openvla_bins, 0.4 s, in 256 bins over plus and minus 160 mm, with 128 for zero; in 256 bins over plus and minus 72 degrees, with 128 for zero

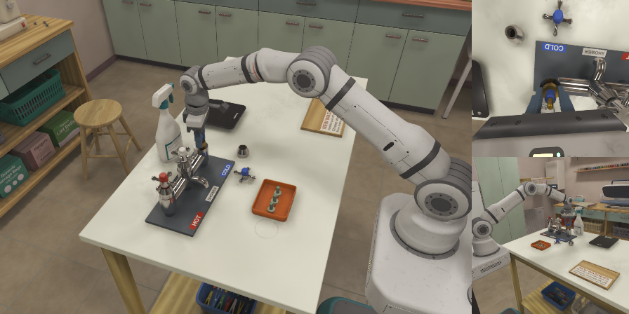R -116 -54 1247, 2 75 66, -17 66 -74, 30. Base. Camera 900, -1 -75 -66

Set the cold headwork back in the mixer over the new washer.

128 128 128 129 187 180 47 128 128 128
